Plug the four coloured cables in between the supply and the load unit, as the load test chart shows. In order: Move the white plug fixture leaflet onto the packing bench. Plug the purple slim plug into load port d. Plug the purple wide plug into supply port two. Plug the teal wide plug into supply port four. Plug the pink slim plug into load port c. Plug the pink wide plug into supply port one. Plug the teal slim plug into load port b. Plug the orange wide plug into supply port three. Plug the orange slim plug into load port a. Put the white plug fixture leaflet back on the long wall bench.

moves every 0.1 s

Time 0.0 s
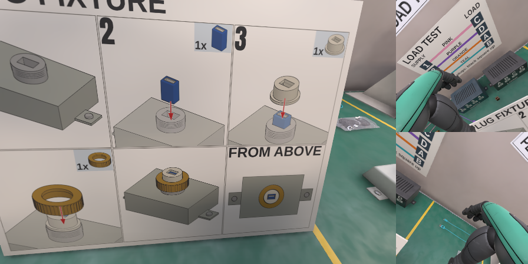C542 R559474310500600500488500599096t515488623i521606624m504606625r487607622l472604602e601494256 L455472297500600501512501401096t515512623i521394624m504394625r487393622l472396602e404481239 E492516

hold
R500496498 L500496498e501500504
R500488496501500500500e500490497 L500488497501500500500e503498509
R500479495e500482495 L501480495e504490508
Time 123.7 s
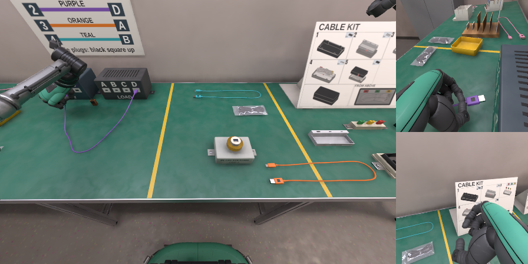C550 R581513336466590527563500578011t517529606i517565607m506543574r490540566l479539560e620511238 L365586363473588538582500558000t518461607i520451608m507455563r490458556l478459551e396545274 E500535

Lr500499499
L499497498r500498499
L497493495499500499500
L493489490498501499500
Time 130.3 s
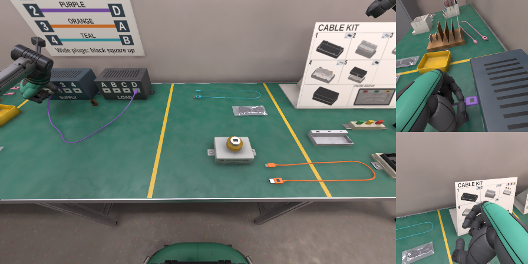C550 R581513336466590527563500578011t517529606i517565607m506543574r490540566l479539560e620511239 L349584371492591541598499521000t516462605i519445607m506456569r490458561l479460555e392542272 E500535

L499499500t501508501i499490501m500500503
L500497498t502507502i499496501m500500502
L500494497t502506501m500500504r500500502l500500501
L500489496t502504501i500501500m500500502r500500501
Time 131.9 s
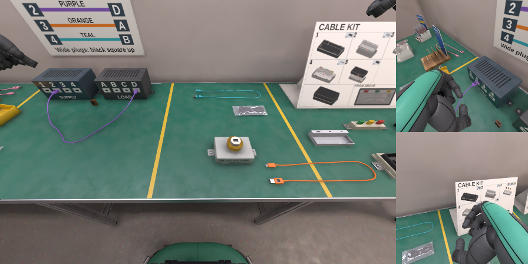C550 R581513336466590527563500578011t517529606i517565607m506543574r490540566l479539560e620511238 L377544350512591541596500471005t517468607i518439608m506456574r490460566l478461559e374532246 E500535

L538468486500519499500
L538468485500519499500
L539469485500519500500
L539469486500519500500
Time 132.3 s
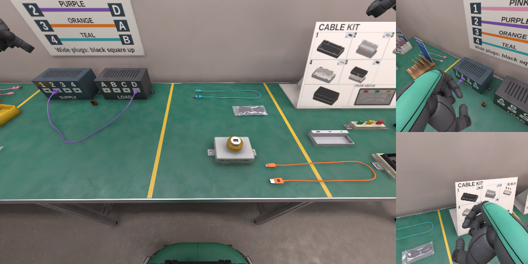C550 R581513336466590527563500578011t517529606i517565607m506543574r490540566l479539560e620511239 L394531344522590536585500447005t517468607i518439608m506456574r490460566l478461559e373530244 E500535

L538468486500520499500
L538469486500519499500
L534473488500517499500e503492507
L529477490500514499500
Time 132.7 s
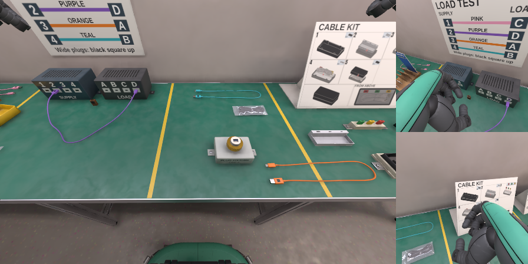C550 R581513336466590527563500578011t517529606i517565607m506543574r490540566l479539560e620511238 L409519338531590530569500427005t517468607i518439608m506456574r490460566l478461559e373527246 E500535

L521483492500511499500
L514489495500507499500
L506495497500504500500
L501498499500501500500
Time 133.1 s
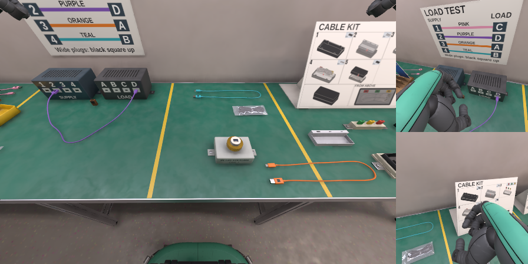C550 R581513336466590527563500578011t517529606i517565607m506543574r490540566l479539560e620511238 L414515336534590527562500421005t517468607i518439608m506456574r490460566l478461559e374526248 E500535

L500499500
hold
hold
B500505500
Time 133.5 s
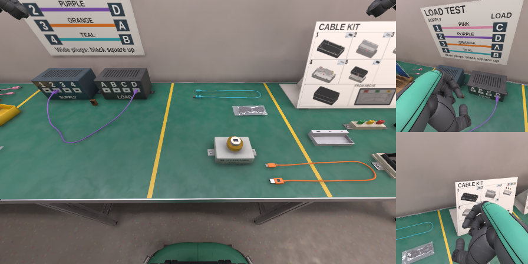C550 R580513336466590527563500578011t517529606i517565607m506543574r490540566l479539560e620511238 L414515336534590527562500422005t517468607i518439608m506456574r490460566l478461559e374526248 E500535

B500515500
B500526500
B501536500
B501545500
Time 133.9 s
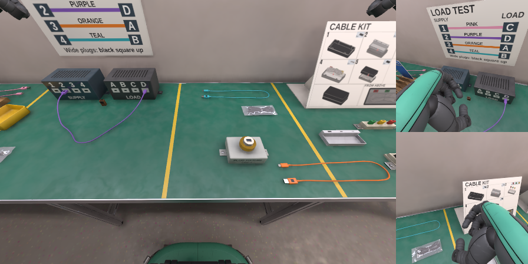C550 R581513336466590527563500578011t517529606i517565607m506543574r490540566l479539560e622511238 L414514336534590527562500422005t517468607i518439608m506456574r490460566l478461559e377526249 E500535

B501552500
B501557500
B501562500
B501564500
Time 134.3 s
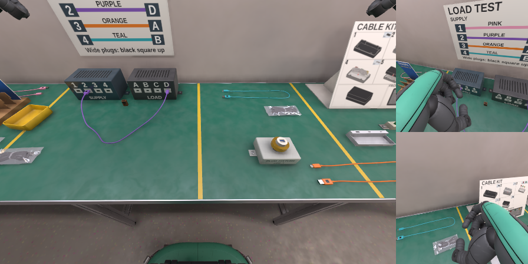C550 R581513336466590527563500578011t517529606i517565607m506543574r490540566l479539560e623511238 L414514336534590527562500422005t517468607i518439608m506456574r490460566l478461559e378526248 E500535

B501564500
B501562501
B500558501
B500552500
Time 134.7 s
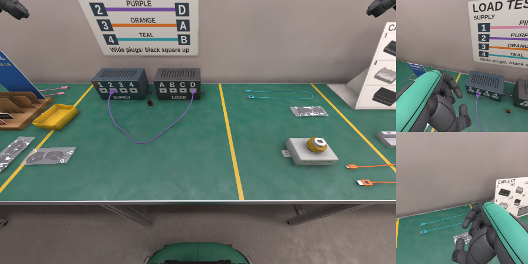C550 R581513336466590527563500578011t517529606i517565607m506543574r490540566l479539560e623511238 L414515336534590527562500422005t517468607i518439608m506456574r490460566l478461559e378526248 E500535

B501544500
B501535500
B500525500
B500515500
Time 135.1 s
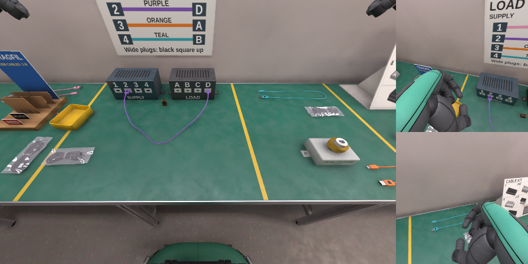C550 R581513336467590527563500578011t517529606i517565607m506543574r490540566l479539560e621511238 L414515336534590527562500422005t517468607i518439608m506456574r490460566l478461559e376526248 E500535

hold
hold
hold
hold
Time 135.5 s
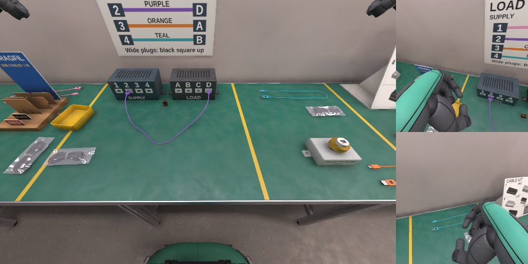C550 R581513336466590527563500578011t517529606i517565607m506543574r490540566l479539560e619511238 L414514336534590527562500422005t517468607i518439608m506456574r490460566l478461559e374526248 E500535

hold
hold
hold
hold
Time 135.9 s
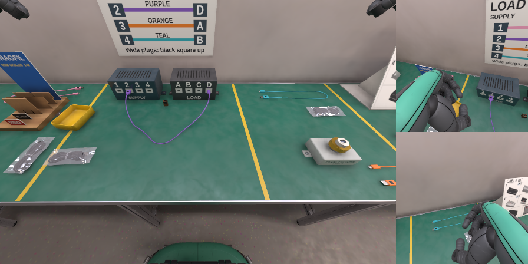C550 R581513336466590527563500578011t517529606i517565607m506543574r490540566l479539560e620511238 L414515336534590527562500422005t517468607i518439608m506456574r490460566l478461559e374526248 E500535

R500505503500498500500
R500512507500497500500
R501522513500494501500
R502531518501492501500
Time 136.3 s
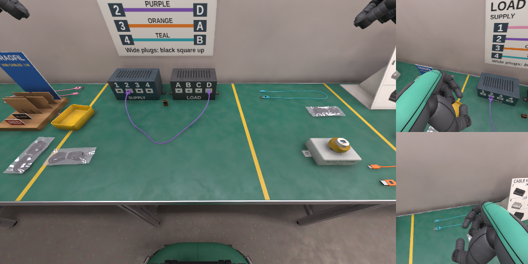C550 R581518339465590525559500581011t517529606i517565607m506543574r490540566l479539560e620513239 L414515336534590527562500422005t517468607i518439608m506456574r490460566l478461559e375526249 E500535

R502540523501489501500
R502546527501487501500
R501548528501487501500
R501549528501487501500e497505511
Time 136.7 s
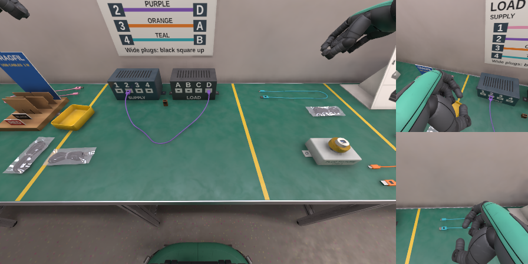C550 R581539351459589518542500591011t517529606i517565607m506543574r490540566l479539560e620517241 L414515336534590527562500422005t517468607i518439608m506456574r490460566l478461559e374526248 E500535

R502548528501487501500
R502548528501487501500
R502549529501487501500
R501549530501487501500
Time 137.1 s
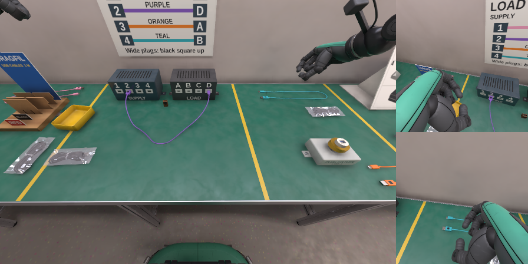C550 R582560363455589510523501597011t517529606i517565607m506543574r490540566l479539560e617520250 L414515336534590527562500422005t517468607i518439608m506456574r490460566l478461559e374526248 E500535

R501548530501487501500
R501547528501487501500
R501542526501489501500e479518532
R501536523501490500500
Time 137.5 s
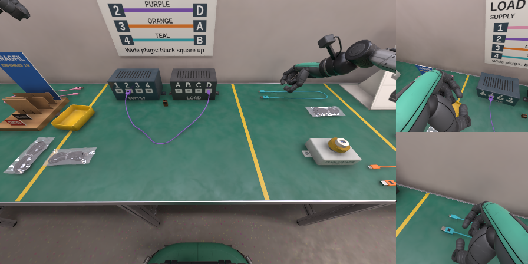C550 R582578374453588502506501600011t517529606i517565607m506543574r490540566l479539560e610527263 L414515336534590527562500422005t517468607i518439608m506456574r490460566l478461559e374526248 E500535

R501526517501493500500
R500517510501496500500
R500507504501498500500
R500502501
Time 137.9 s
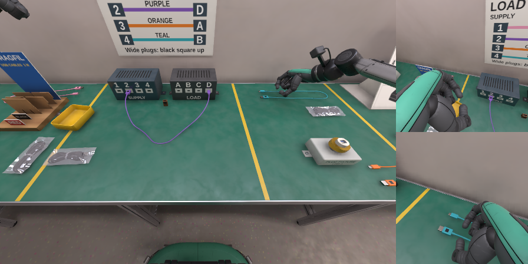C550 R582585378453588499499500600011t517529606i517565607m506543574r490540566l479539560e604532270 L414515336534590527562500422005t517468607i518439608m506456574r490460566l478461559e374526248 E500535

hold
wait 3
R500499500
R500499501
hold
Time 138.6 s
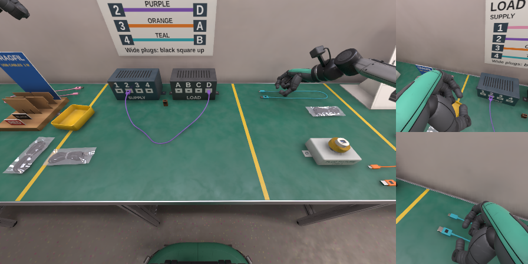C550 R582584378453588500500500600011t517529606i517565607m506543574r490540566l479539560e604532270 L414515336534590527562500422005t517468607i518439608m506456574r490460566l478461559e374526248 E500535

hold
hold
R497505501
R494511504500501500500
R491518506
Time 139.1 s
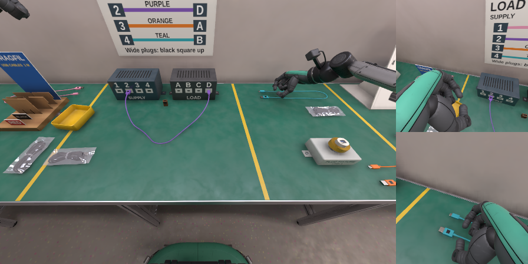C550 R580588379453588500500500600011t517529606i517565607m506543574r490540566l479539560e602533272 L414515336534590527562500422005t517468607i518439608m506456574r490460566l478461559e374526248 E500535

R491520506
R494519504
R498515501501501500500
R499510500
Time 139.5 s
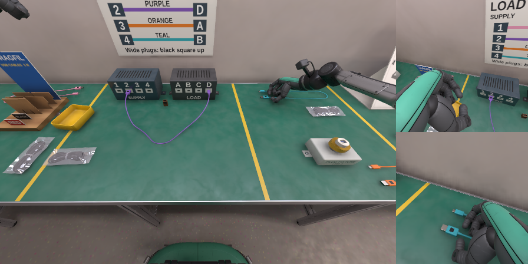C550 R578595381453588501501500600011t517529606i517565607m506543574r490540566l479539560e600537274 L414515336534590527562500422005t517468607i518439608m506456574r490460566l478461559e374526248 E500535

R500506500
R500504500
hold
Rt500499501
hold
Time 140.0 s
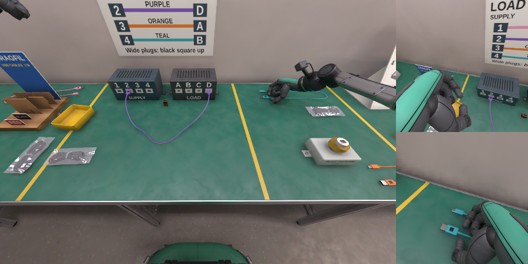C550 R578595381453588501501499600011t518529606i518565607m506543574r490540566l479539560e599538274 L414515336534590527562500422005t517468607i518439608m506456574r490460566l478461559e375526249 E500535

Rt500502501i500498501
Rt500505501i501496501
hold
Ri500495500
Rt499502500i500495500
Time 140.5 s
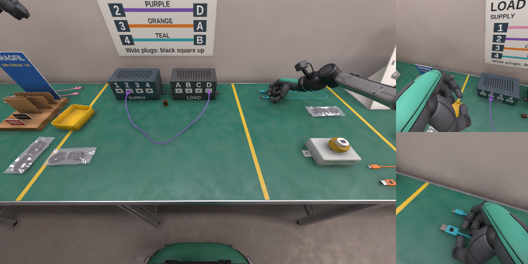C550 R578595381453588501501499600004t519533606i518561608m506543574r490540566l479539560e600538274 L414515336534590527562500422005t517468607i518439608m506456574r490460566l478461559e375526249 E500535

Ri500495500
Rt499502500i501495500
Rt499503500i500495500
Rt499503500i500495500
